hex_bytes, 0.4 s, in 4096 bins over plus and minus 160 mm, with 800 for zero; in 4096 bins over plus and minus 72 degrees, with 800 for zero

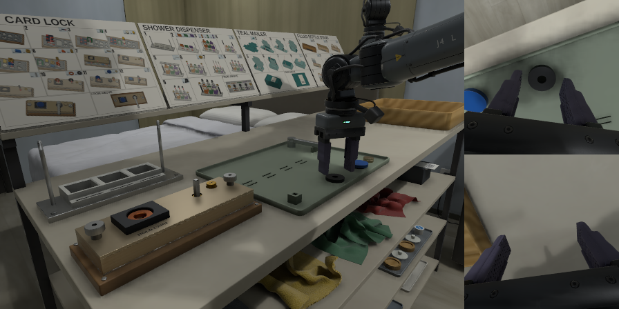R 493 49 1113, 0 100 0, -73 0 -69, 94. L 230 234 646, 0 100 0, -97 0 -23, 54. Base. Camera 271, -1 29 96, 100 3 0

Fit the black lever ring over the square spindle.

8008008008008008000007EC80F8DF8008008006BF800800800
